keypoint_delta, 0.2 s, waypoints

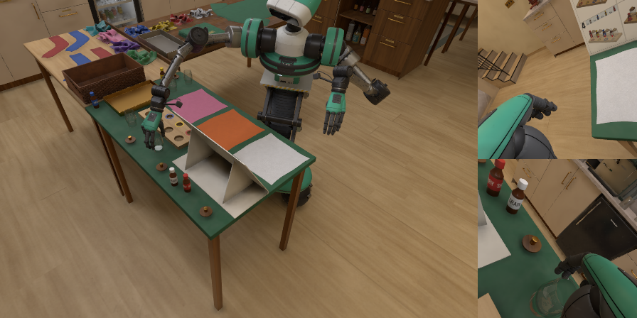R -358 914 1072, -1 100 0, -38 0 -93, 81, tips 15 -1 125, 24 95 126, 6 95 125, -10 41 66, -22 39 60. L 398 799 1067, 0 100 0, 27 0 96, 96, tips 15 12 123, 21 -106 124, 4 -106 125, -12 -107 122, -28 -104 102. Base. Camera 1792, 1 69 72, 100 -2 0

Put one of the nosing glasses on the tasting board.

R500501500500499504498499496t500500500i500500500m500500500r500499500l501500500 L500500500 B500500500
